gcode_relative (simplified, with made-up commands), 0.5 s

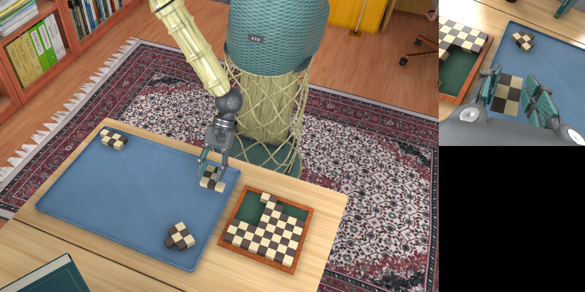R 742 44 101, 64 1 -77, 3 -100 1, 50. Camera 1443 337 1057, -63 -24 -74, -37 93 2

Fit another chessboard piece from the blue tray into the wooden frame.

G91 G1 X12.3 Y33.9 Z0.1 A-0.1 B-0.1 C20.5 S40.2
